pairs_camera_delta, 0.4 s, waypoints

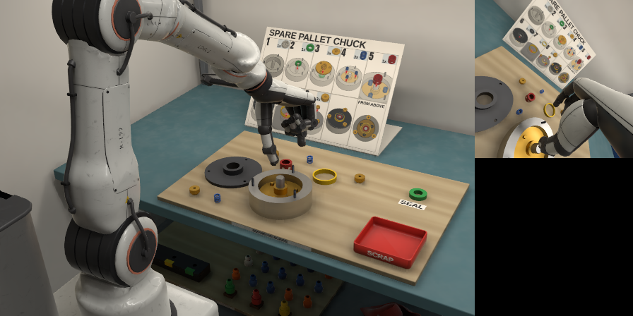R 118 -24 1367, 20 91 36, 66 -40 64, 56, tips 21 13 176, 22 119 178, 9 62 106, -14 57 94, -30 56 85. Base. Camera 776, -6 -87 -49

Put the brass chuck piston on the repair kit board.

position x=-6 y=+10 z=-15 rotation rx=+1.4 ry=-12.3 rz=-3.3 grip=-24 thumb thumb_x=+0 thumb_y=+16 thumb_z=+0 index index_x=+0 index_y=-19 index_z=+0 middle middle_x=+0 middle_y=+0 middle_z=+0 ring ring_x=+0 ring_y=+0 ring_z=-1 little little_x=+0 little_y=+0 little_z=+0 | base forward=+0 left=+0 turn_left=+0.0
